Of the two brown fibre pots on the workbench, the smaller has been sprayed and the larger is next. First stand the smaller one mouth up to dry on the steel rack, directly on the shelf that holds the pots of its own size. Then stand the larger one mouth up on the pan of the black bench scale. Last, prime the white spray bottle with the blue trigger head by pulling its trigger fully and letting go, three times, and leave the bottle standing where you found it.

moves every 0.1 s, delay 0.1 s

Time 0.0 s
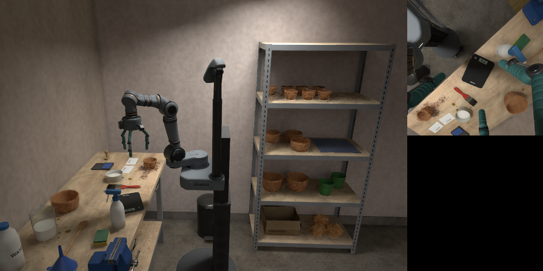C519 R403652644500600501497501400128e448598675

hold
R500503506499502500500
R500507516498504500500
R499512530497508499500
R499516541496511499500
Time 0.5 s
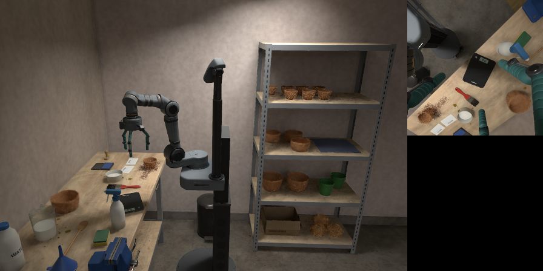C519 R403654648500600499493499400128e450598678

R498519548495513499500
R499520550495514499500
R499520551495515499500
R498521551495515499500
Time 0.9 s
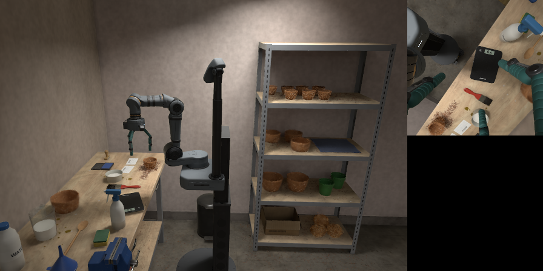C519 R402663669501600491473492404128e457598688

R498521551495515499500
R498521551496515499500
R498520551496515499500
R498521551495515499500
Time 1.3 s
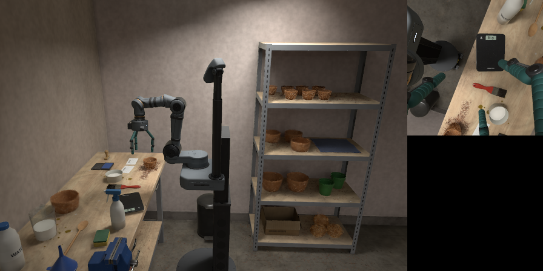C519 R402671688500599484455486412128e460599695

R498521552495516499500
R499521552495516499500
R499521552495516499500
R499521552495516499500
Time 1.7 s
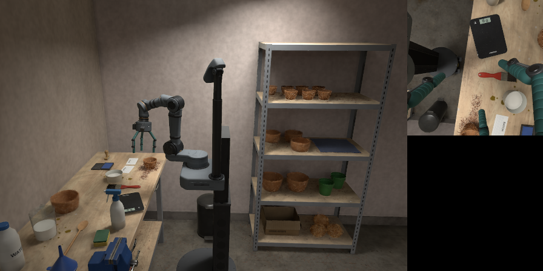C519 R401681712497597474433479428128e456598703

R498521552495516498500
R498521551495515499500
R498521551496516499500
R499521552496516499500
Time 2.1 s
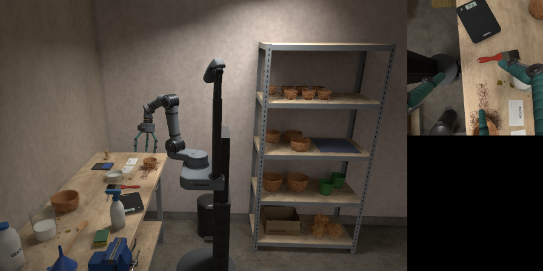C519 R400689731493594467420475445128e446598719

R499521552495515499500
R498521552495515499500
R497521552496516499500
R498521551496515500500
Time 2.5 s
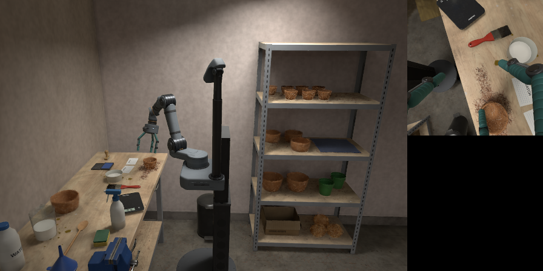C519 R400699756487591461408474470128e440602740

R498521551496515500500
R498521552496515499500
R497520551496514499500
R497519548496513500500
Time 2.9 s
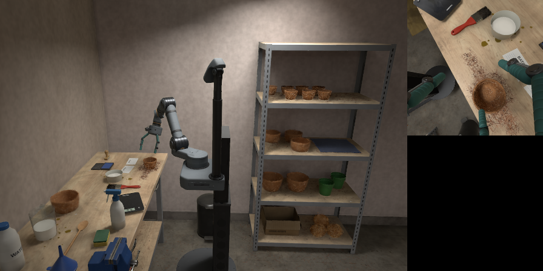C519 R399707775480589458404474490128e437612761

R497516540497511500500
R497512529498508500500
R497507516500505500500
R498502506
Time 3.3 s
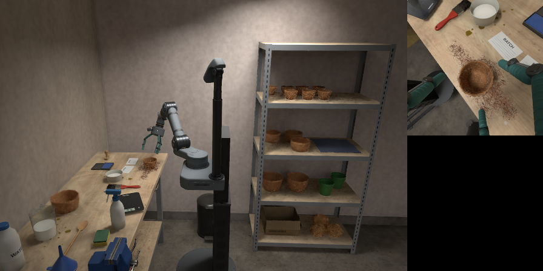C519 R399715793474586456403475508128e438623777

hold
hold
hold
hold
R499508497
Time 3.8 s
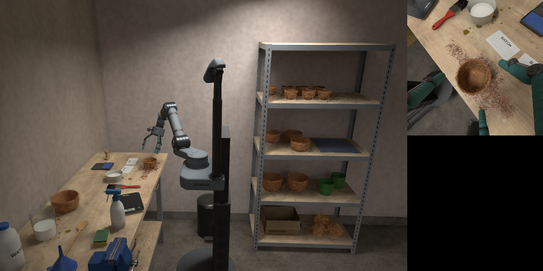C519 R398715794474587458404475509128e438624778

R498517493
R497525490
R496528488
R494528487
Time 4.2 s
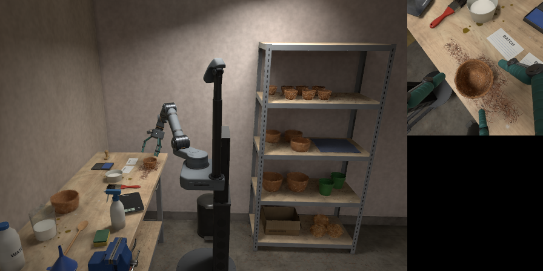C519 R398721792474587457404475509128e437626778

R494525488
R494520491
R495515493
R497508496
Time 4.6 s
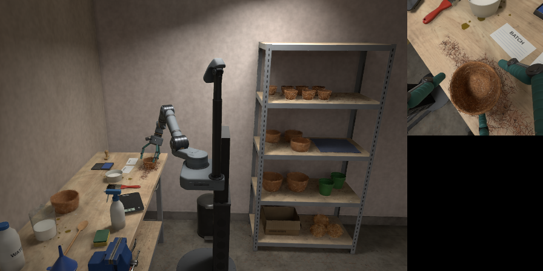C519 R395732787474586457404475509128e433629778

R500503499
hold
R500500500500500500472
hold
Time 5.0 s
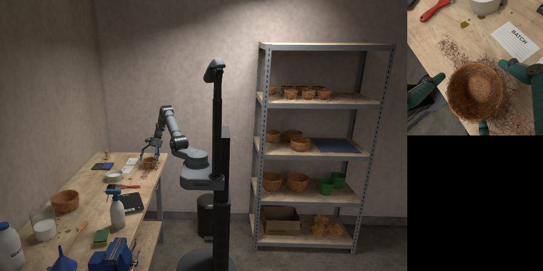C519 R395734786474587458404475509128e432630778

hold
hold
hold
hold
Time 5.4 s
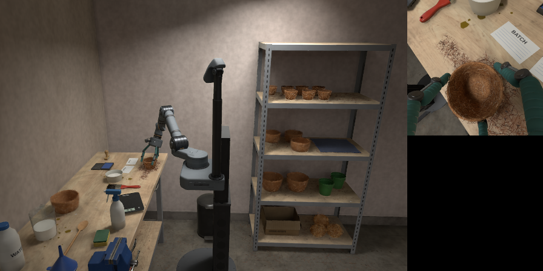C519 R394734786474587457404475509108e432630778

hold
hold
R500499500500501500500
R502490500500502500495
